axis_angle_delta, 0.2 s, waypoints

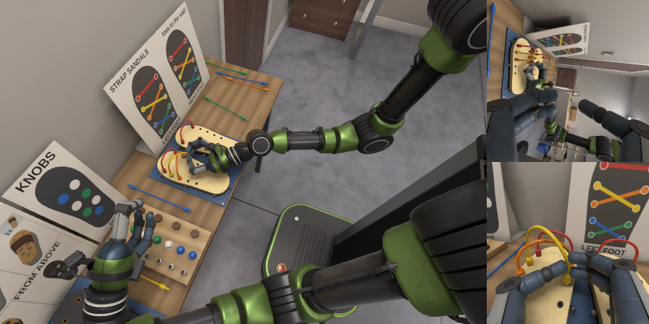R 608 33 886, 97 10 -23, 14 -97 17, 0, tips 0 -9 130, 12 8 132, -12 9 131. L 531 274 1112, 25 -94 -23, 5 -23 97, 27, tips 0 23 129, 12 -21 130, -12 -22 130. Base. Camera 303 363 1586, 16 -46 -87, -93 -37 3

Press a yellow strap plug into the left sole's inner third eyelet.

right position: -0.1 0.1 -0.3; rotation: 0.39 0.80 0.46 0.2; gripper: 0.0; thumb: 0.0 0.8 -0.5; index: 0.0 -0.5 -0.3; middle: 0.0 -0.5 -0.3
left position: 0.0 0.0 0.0; gripper: 2.7; thumb: 0.0 0.1 0.0; index: 0.0 0.0 0.0; middle: 0.0 0.0 0.0
